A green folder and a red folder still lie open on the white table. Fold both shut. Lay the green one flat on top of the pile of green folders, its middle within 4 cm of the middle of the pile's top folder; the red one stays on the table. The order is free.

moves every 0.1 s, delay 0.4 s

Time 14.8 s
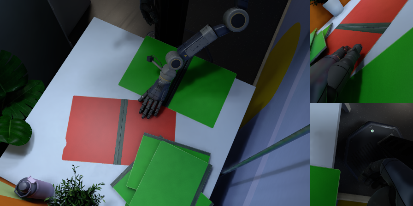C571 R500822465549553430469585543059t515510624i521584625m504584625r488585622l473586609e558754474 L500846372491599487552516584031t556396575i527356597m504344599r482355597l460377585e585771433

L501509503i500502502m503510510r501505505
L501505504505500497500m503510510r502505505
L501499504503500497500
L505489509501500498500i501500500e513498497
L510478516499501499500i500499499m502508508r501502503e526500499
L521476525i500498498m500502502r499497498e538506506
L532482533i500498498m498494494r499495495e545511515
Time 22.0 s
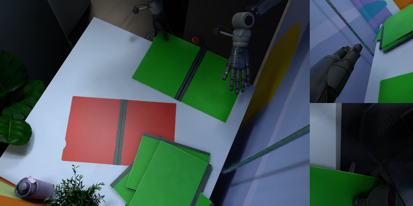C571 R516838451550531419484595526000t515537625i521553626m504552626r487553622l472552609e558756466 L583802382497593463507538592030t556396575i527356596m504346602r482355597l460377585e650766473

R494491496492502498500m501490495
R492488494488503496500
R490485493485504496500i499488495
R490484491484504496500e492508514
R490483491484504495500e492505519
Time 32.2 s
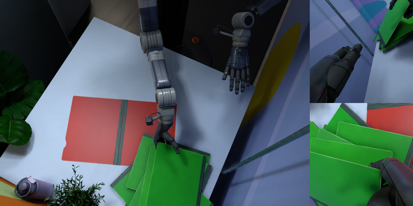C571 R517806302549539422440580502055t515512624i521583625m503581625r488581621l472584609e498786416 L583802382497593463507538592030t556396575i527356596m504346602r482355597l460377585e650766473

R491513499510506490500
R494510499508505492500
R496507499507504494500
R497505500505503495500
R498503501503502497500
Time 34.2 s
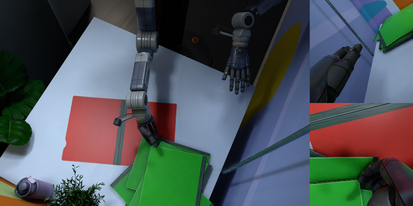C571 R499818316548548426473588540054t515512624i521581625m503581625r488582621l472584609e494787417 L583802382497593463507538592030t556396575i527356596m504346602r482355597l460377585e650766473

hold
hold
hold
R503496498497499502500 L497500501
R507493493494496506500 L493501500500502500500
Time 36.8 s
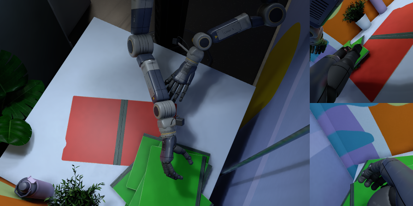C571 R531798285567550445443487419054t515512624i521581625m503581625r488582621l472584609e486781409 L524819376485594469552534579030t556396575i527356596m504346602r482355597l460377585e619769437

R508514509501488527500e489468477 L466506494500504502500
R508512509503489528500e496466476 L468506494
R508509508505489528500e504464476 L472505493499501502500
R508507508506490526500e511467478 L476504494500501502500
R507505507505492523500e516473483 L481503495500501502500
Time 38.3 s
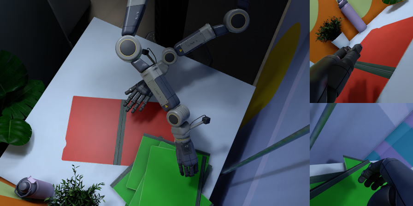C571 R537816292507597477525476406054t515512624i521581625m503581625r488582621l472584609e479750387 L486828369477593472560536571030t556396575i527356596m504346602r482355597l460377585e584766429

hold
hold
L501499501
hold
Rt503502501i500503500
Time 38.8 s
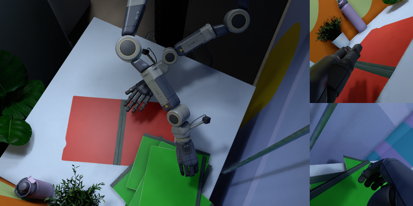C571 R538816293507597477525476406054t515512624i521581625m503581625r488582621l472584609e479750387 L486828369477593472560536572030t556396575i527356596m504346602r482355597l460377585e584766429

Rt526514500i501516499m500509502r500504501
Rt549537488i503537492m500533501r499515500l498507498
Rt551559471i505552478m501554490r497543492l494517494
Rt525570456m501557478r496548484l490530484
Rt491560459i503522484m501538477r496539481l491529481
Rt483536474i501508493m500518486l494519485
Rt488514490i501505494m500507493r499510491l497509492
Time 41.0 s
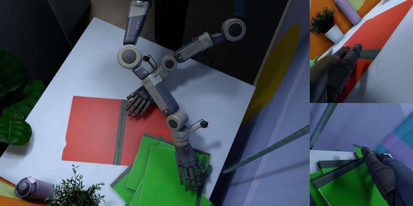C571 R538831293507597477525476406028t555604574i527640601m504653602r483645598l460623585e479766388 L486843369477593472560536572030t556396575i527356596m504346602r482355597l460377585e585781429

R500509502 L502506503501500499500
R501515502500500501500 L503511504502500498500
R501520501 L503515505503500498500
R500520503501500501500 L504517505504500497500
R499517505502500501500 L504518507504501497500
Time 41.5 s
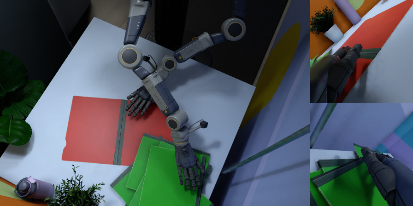C571 R538832293507597477525476406028t555604574i527640601m504653602r483645597l460623585e479766388 L487844369477594473560535572030t556396575i527356596m504346602r482355597l460377585e584781429

R499511505502500501500i500503496 L502517510504502497500
R499508505503500501500 L499519513506503497500m501505506r501502503
Ri500502497 L494519518507504497500m502507509r501503504
Rr500498503l500499502 L490519523507506497500i503504506m504508510r503504506
Ri501504495r500495506l498495507 L487519526507506497500i504505507r503506508l502502503
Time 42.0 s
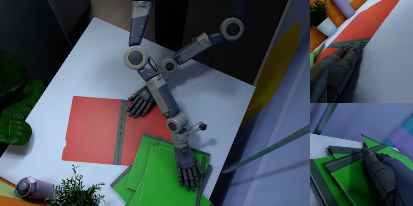C571 R538842294505597478525478406029t555604574i527642599m504654601r483645597l460623585e484770389 L488850371480595477562530573034t556396575i526353592m503342596r482352593l460377584e583782429

Ri501503496r500496505l498494508 L484518526506505496500i504506508r504507510e488495498
Rr500495506l498493510 L482518527i504509511m506510513r505509512
Rm500499501l498492510 L484518525i504509511m507511514r506510513l503504507
Ri500502498r500495507l498491512 L488518521i505509511m507512515r506512515
Rr500494507l498489513 L491518517i505512514m508514516r507513516l504505508
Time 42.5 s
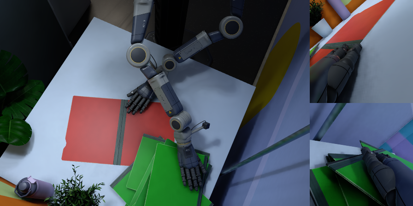C571 R539837293501597477528478407029t555604574i527643598m504654601r482649593l461630576e486768388 L485851377477595481562529572036t555396575i525350589m501339591r479348587l458373579e582783430

R494526505i500502497m500499501r501493508l498489513 L494519513502509491500i505513514m507515517r507514516l504507510
Ri500502497l498488514 Li504512513m507516518r507514517l504508510
Ri500502497r501492509l498488514 Li504513513m507516518r507515517l504508510
R493528506i500502498m500501500l498487515 Li504512513m507516518r507516518l504508510
R493527506505502494500r501492509l499486516 Li503512513m507517518r507517518l504508510
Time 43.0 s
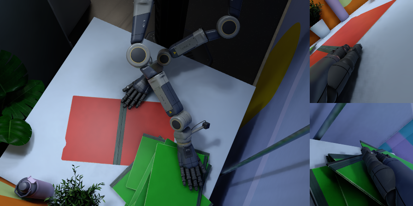C571 R539836293500597477528478407029t555604574i527644597m504653602r482648594l460629577e486768387 L480851383475595482559530575035t555396575i526352591m503340593r480349589l459373580e579784432

R493525506i500502497r501491510l499485516 L498519510499509490500m506517518r507517518l503509510
R493522505504502494500r502491510l499484517 L498516508497508490500i502514513m506519519r507519519
R493517503503502493500i500500499r502491510l499483517 L498509504496504492500i502513512m505520519r506519519l502508508
R493512502503502493500i500499501l499483517 L497502500496501495500m504520518r505519517l502508507
R495504502r502493507l500482517e491501502 L496499495498500497500i501510509l501506504
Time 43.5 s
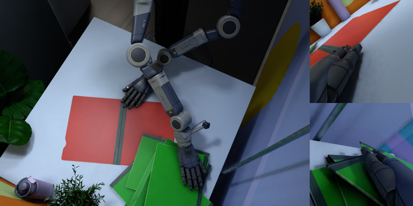C571 R539836293500597476528477407030t555604574i527644596m504654602r481647595l460628579e486768387 L480850383473595483558530576032t555396575i528355595m505343596r482351592l460375582e579784432

R494500504503502495500r501494506l500482516e490497500 L494498491500500498500i500507506m501513511r502511508l498496496
R494499505r501498502 L491500485501502498500i499503503m501507506r501508506l497492493
R494498504l500485512 L489502480502504498500i498497498m500502502r500500501
R494498504r499505494l500485511 L490502478502504498500i497492493m500499499r499497498l499497497
R493498503r499506493 L491502479502504499500i498491492m499499499r498498499
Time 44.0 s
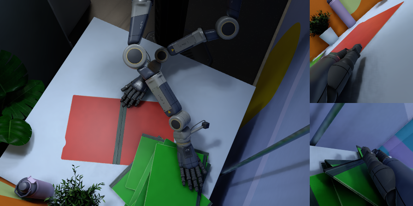C571 R539833292502596473528474408030t555604574i527644596m504654602r483639603l460622586e483767387 L479847380476593471558538572018t555396575i530368607m509358612r487367609l463386593e579787434

R494497503r499506494l499487509 L492501484502503499500i499491492m498498498r498497497
R496498503l498491507 L495500490i500494494m498498498r497495495
R497501502 L498500495501501500500m497497498r496495495
R497503502 Li500498497m496493493r497492493
Rl499494504 Li500498497m496492492r498493494
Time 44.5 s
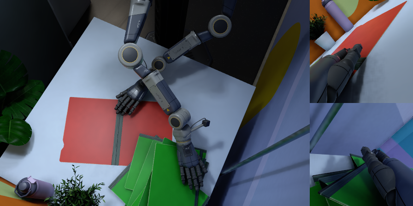C571 R538826292503597475527475407030t555604574i527644596m504654602r483643599l461616592e479764387 L473846369475593473563537568022t556396575i527361602m510358613r487367609l460377586e570780431

Rl499496503 Lm498493493r499495494
Rl500497502 Lm499496496r500498497
Rl500498501
Rl500499501
Rl499500500
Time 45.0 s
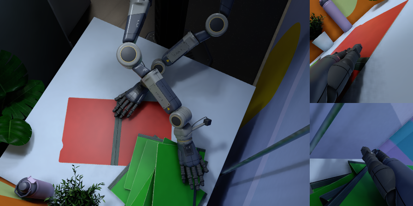C571 R539823292503597476527476407030t555604574i527644596m504654602r483645598l460614594e478762386 L472846367475593474564536568027t556396575i527358599m505351606r483357600l460377586e566777431

Rl499502499
Rl499501499 L499501500
Rl499502498
Rl500504496
Rl500505495
R502497503
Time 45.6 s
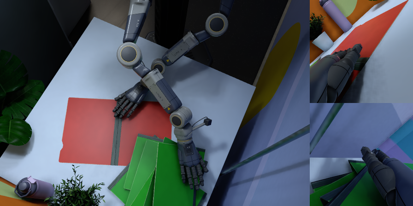C571 R539823293503597476526477406030t555604574i527644596m504654602r483645598l461617591e479762386 L472846367475593474564536568028t555396575i526359600m504347602r483355598l460377586e566777431

Rl500502498 L501500502
hold
Rl500501499
R500500501l500501498 L501500501
hold
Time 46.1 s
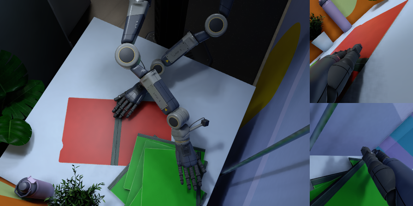C571 R538825293506597476525476406030t555604574i527644596m504654602r483645598l460622586e477763387 L472846367475593474564536568028t555396575i526359600m504347602r483355598l460377586e566777431

R500498506501500500500 L504499503
R497496513502501500500l500501499 L508499505500499500500
R493493524503503501500e481497503 L515498506500497500500e520505497
R490491537506504502500e474496506 L523497510500495500500e529509497
R488489546507505502500l499501498e470497509 L532496511500494500500
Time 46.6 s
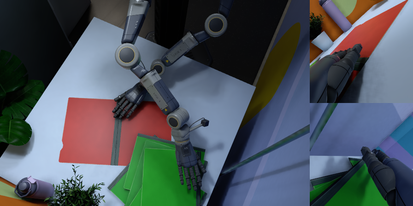C571 R538825292506597476525476406030t555604574i527644596m504654602r483645598l460623586e477763387 L472847367475593474564536568028t555396575i526359600m504347602r483355598l460377586e566777431

R486487551508506502500e471497510 L538495511500493500500
R485488552509506502500e473496511 L542496509500493500500
R485491552510506502500l500501499e476496511 L544498504500494499500
R484497552511507502500e479498511 L544501499500494499500
R483504551513508501500l500502498e483502511 L544503494500494500500
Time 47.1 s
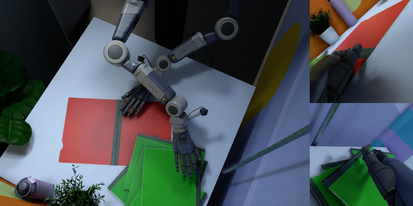C571 R533822308503599484520483403030t555604574i527644596m504654602r483645598l460623585e465762390 L482845370477593473559536572028t556396575i526359600m504347602r483355598l460377586e580782430

R483510548513508501500l500502498e486505511 L540503492500495500500
R485514544512507501500e489507511 L534503491500496499500
R488518534510506501500 L526503494
R492521522507504501500 L518501496501498500500
R496522511504502501500l500499501 L511502499
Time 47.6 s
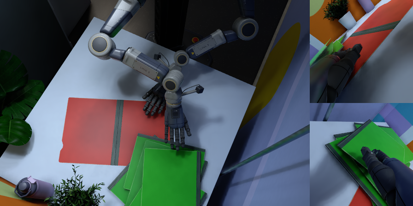C571 R526818334500600499509499400030t555604574i527644596m504654602r483645598l460623585e451762397 L504845371480593470550536578028t556396575i526359600m504347602r483355597l460377586e601789435

R499521503 L505504501
R500516498 L503507503502500499500
R500510496 L503511505504500498500
R500504495 L503513507504500497500
R501501496e502497497 L503516509505500497500
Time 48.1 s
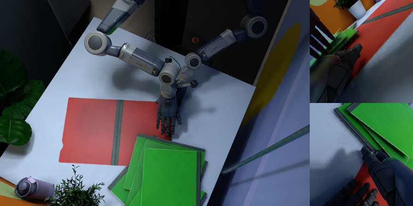C571 R519829352500599517497517401030t555604574i527644596m504654602r483645598l460624584e447767403 L519846367482593469546536582028t556396575i526359600m504347602r483355597l460377586e609789438

L502519512506501497500
R501499499 L501521516507502497500i501504504m501504505r500502503
L499521521508503497500i502505505m502504506r501506507l500501501
Rm500497503 L497521526509503496500i503506507m502508511r501507510
Rm500500499r500501499 L496521529508503496500i504508508m503509512r502508511l501503504e498498495
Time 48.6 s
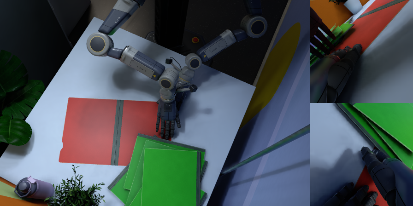C571 R519834350500598517497517402030t555604574i527644596m504654602r483645598l460623585e449769402 L520850369484595473547532583032t556396575i526355595m504343598r482353595l460377586e609789438

Rr500501499 L495521530i504509510r503509512
L495520530t502502502i505510511m504510513
L496520529i504509509m505512516r503510513l502506507
L497520526i504510511m505514517r504510513
L497520522t502502503i504511512m505515518r504511513l502506507
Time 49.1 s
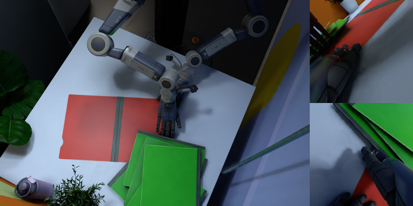C571 R519834350500598517497517402029t555604574i527644596m504652604r483644599l460623585e449769402 L520851375483595475548530583035t554395573i525350588m502339591r480348588l459374581e611790440

L497520518i503511513r504511514
Li503511513m505515517r504512514l502506507
Rr500497503 Lt502502502i502511513m505516518r504516517l502506507
Li502512514m505517518r504514516
Lt501501502m505519519r504515516l502507507
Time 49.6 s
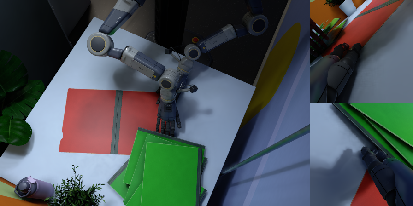C571 R519834350500598517497517402029t555604574i527644596m504652603r483645597l460623585e449769402 L519851382483595474548531582035t555396573i527352589m503340593r481349589l459375582e613794445

Rr500502497 Lt501501501i501512514m505520520r504516517
Lt502501501m505521520r504517517
Li501512513m505521520r504518517l502506507
Rm500502498 Li501513514m505521520r504518518l502505506
Rm500501499r499500500 Li501514514m505522520r504518517
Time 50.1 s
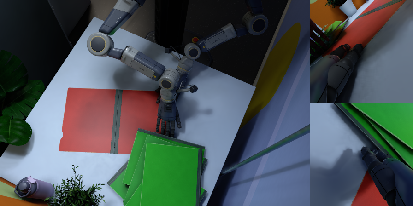C571 R519834350500598518497518402029t555604574i527644596m504652604r483643600l460623585e449769402 L519851383483595474548531582034t557397575i528353592m504341595r482351592l460377584e613794445

R499500500m500501499 Lt499499499i500514515m505522520r504518517
Lt498498499i500515515m504522521r504519518
Rr500501499 Li500516515m504523521r504519518l502504504
Lt498499499i500515515m504524521r504520518l501503503
Li500516515m504525522r505520518
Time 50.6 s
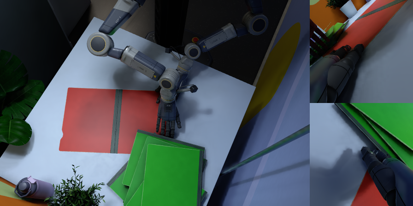C571 R519834350500598517497517402029t555604574i527644596m504653602r483644598l460623585e449769402 L519850383483595473548532581034t558398576i528355594m504344598r482353594l460378587e613795445

Lm504525522l501502502
Lm504526522r505521518l501501501
Li499516514m504527523
hold
Lm504528523r505521518l500500501
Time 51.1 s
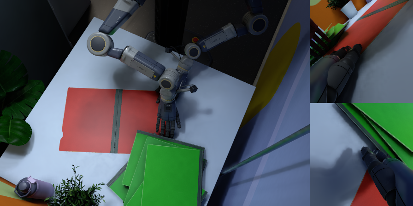C571 R519834350500598517497517402029t555604574i527644596m504653602r482644598l460623585e449769402 L519850383482594472548533581031t555396574i528356596m504345599r482354596l461379588e613795446

Ll500499500
Li499515514
Lm504529523
L500527512511503493500r505522518
Ll500500499
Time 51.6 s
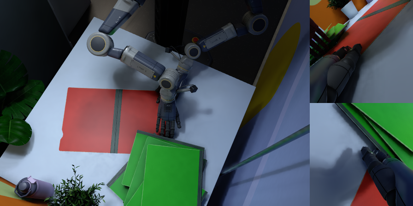C571 R519834350500598517497517402029t555604574i527644596m504653602r482644598l460623585e449769402 L518850383481594473547533582030t555396574i527357597m504345600r482354597l461379587e613795446

Lr505522519
L500527512m504530523l499500499
Ll499499498
L500527512l499499497
Lr505523519l499499497
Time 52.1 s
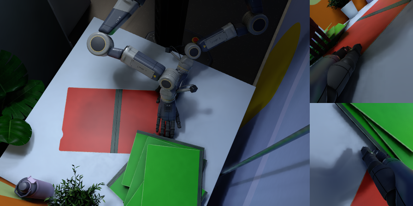C571 R519834350500598517497517402030t555604574i527644596m504653602r482644598l460623585e449769402 L518850383481594473547533582030t555396574i527357597m504345600r482354596l461378587e613795446

Ll499499496
Li498515514r506523519l499498496
Ll499497495
Lm505530523l500499499
Ll500501502
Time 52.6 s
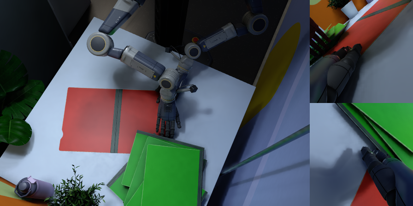C571 R519834350500598517497517402030t555604574i527644596m504653602r482644598l460623585e449769402 L518850383481594473547533582030t555396574i527357597m504346600r482355597l461379588e613795446

Lr506524519l501501502
hold
hold
Li498515513
Lr506524519
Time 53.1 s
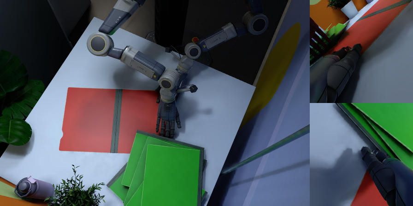C571 R519834350500598517497517402030t555604574i527644596m504653602r482644598l460623585e449769402 L518850383481594473547533582030t555396574i527357597m504346600r482354597l460377584e613795446

hold
Li498514513
Lm505529523r506524520
hold
hold
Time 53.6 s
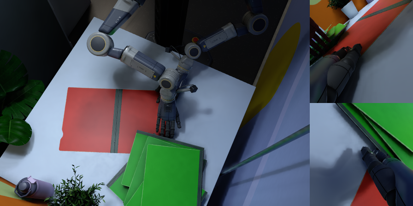C571 R519834350500598517497517402030t555604574i527644596m504653602r482644598l460623585e449769402 L518850383481594473547533582030t555396574i527357597m504346601r482355597l460377585e613795446

Li498514513
Lr506525520
hold
hold
hold
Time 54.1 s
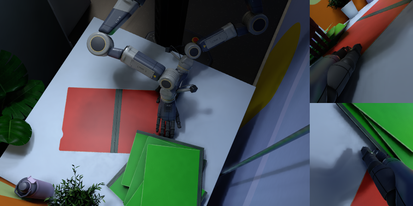C571 R519834350500598517497517402030t555604574i527644596m504653602r482644598l460623585e449769402 L518850384481594473547533582030t555396574i527357597m504345600r482354597l460377585e613795446

Lm504530523r506526520
hold
hold
hold
Li497514512r506526520
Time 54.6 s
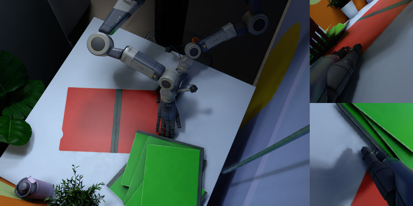C571 R519834350500598517497517402030t555604574i527644596m504653602r482644598l460623585e449769402 L518850384481594473547533582030t555396574i527357597m504345600r482354597l460377585e613795446

hold
hold
Lm504529523
Lr506526520
Li497514513
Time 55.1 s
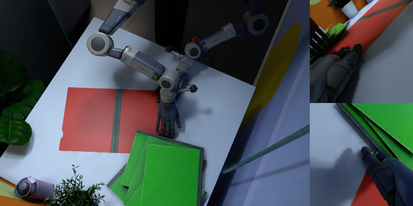C571 R519834350500598517497517402030t555604574i527644596m504653602r482644598l460623585e449769402 L518850384481594473547533582030t555396574i527357597m504346601r482355597l460377585e613795446

hold
Lr506526521
Li497513512
hold
hold
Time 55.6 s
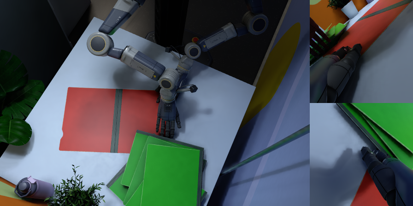C571 R519834350500598517497517402030t555604574i527644596m504653602r482644598l460623585e449769402 L518850384480594473547533582030t555396574i527357597m504346601r482355597l460377585e613795446

Lr506527521
hold
hold
hold
Li497512512
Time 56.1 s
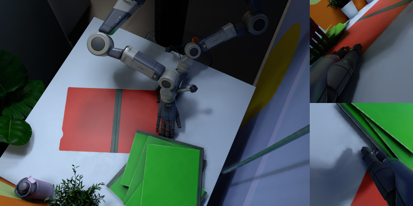C571 R519834350500598517497517402030t555604574i527644596m504653602r482644598l460623585e449769402 L518850384480594473547533582030t555396574i527357597m504346600r482355597l460377585e613795446

hold
hold
hold
Li498512511
hold
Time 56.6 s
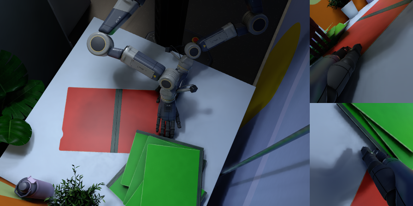C571 R519834350500598517497517402030t555604574i527644596m504653602r482644598l460623585e449769402 L518850384480594473547533582030t555396574i527357597m504346600r482355597l460377585e613795446

hold
hold
hold
hold
hold
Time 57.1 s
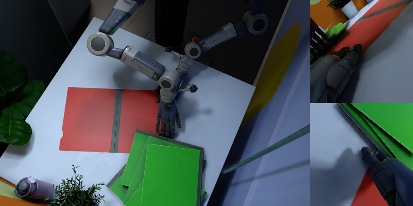C571 R519834350500598517497517402030t555604574i527644596m504653602r482644598l460623585e449769402 L518850384480594473547533582030t555396574i527357597m504345600r482355597l460377585e613795446

hold
hold
Li497512511
hold
hold
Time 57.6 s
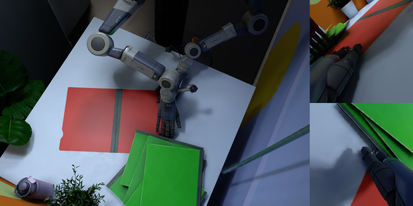C571 R519834350500598517497517402030t555604574i527644596m504653602r482644598l460623585e449769402 L518850384480594473547533582030t555396574i527357597m504345600r482355597l460377585e613795446

Lm505530523
hold
Li497511511
hold
hold
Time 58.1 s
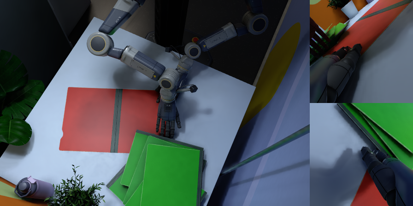C571 R519834350500598517497517402030t555604574i527644596m504653602r482644598l460623585e449769402 L518850384480594473547533582030t555396574i527357597m504345600r482355597l460377585e613795446

hold
hold
hold
Lr506526520
hold
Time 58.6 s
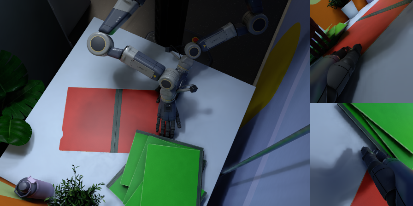C571 R519834350500598517497517402030t555604574i527644596m504653602r482644598l460623585e449769402 L518850384480594473547533582030t555396574i527357597m504345600r482354597l460377585e613795446

hold
hold
hold
Lr506527521
Lm504529523
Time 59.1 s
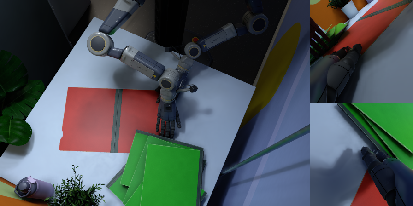C571 R519834350500598517497517402030t555604574i527644596m504653602r482644598l460623585e449769402 L518850384480594473547533582030t555396574i527357597m504345600r482355597l460377585e613795446

hold
hold
hold
Li498511510
hold
